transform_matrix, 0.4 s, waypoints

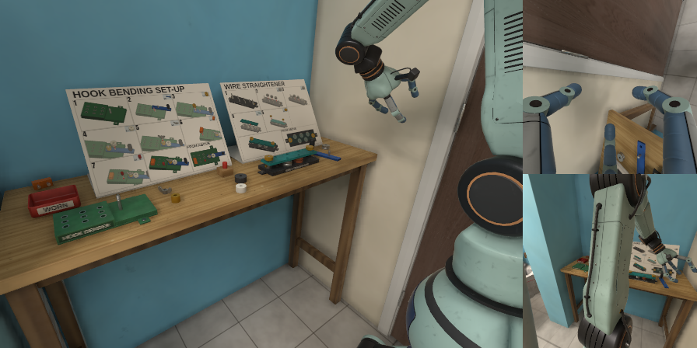R 239 -331 229, -37 -66 -65, 46 48 -75, 80, tips 0 -54 146, 39 22 147, -39 23 147. Base. Camera 27 538 364, 59 -70 -41, -76 -65 2
matrix: -0.808 0.456 -0.374 0.239 0.576 0.478 -0.663 -0.331 -0.124 -0.751 -0.649 0.229; gripper: 0.080; thumb: 0.000 -0.054 0.146; index: 0.039 0.022 0.147; middle: -0.039 0.023 0.147
base: 0.000 0.000 0.000

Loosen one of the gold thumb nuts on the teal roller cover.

matrix: -0.137 0.951 -0.277 0.252 0.790 -0.064 -0.610 -0.347 -0.598 -0.303 -0.742 0.211; gripper: 0.052; thumb: 0.000 -0.036 0.147; index: 0.028 0.016 0.147; middle: -0.029 0.016 0.147
